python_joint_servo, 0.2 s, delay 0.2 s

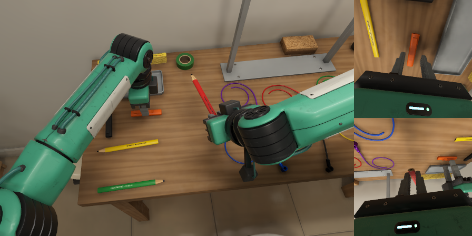R joints 102 -9 -105 96 -121 75 -80, 533 220 126, 62 16 -77, -25 97 0, 13. L joints 77 56 -81 87 83 -88 -62, 640 401 45, 0 0 -100, 100 -5 0, 36. Torso joints 519. Camera 264 332 617, 49 -3 -87, -10 -99 -2
right.servo_j([1.786, -0.163, -1.831, 1.672, -2.106, 1.304, -1.401])
right.gripper.move(0.013)
left.servo_j([1.351, 0.969, -1.410, 1.511, 1.441, -1.542, -1.089])
left.gripper.move(0.036)
torso.move(0.519)

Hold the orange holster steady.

right.gripper.move(0.000)
left.servo_j([1.305, 0.961, -1.417, 1.493, 1.419, -1.494, -1.097])
